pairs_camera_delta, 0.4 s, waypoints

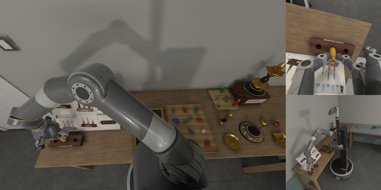R -498 252 711, -6 59 80, -98 12 -16, 12, tips 0 -19 176, 30 98 175, 0 16 178, -30 98 175. Base. Head -6 54. Camera 833, 0 -58 -81

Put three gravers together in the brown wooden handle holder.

position x=+0 y=+15 z=+21 rotation rx=+0.1 ry=-0.2 rz=+0.1 grip=-12 thumb thumb_x=+0 thumb_y=+7 thumb_z=-3 index index_x=+0 index_y=+0 index_z=+0 middle middle_x=+0 middle_y=-11 middle_z=-5 ring ring_x=+0 ring_y=+0 ring_z=+0 | base forward=+0 left=+0 turn_left=+0.0 | head pan=-0.1 tilt=-0.1
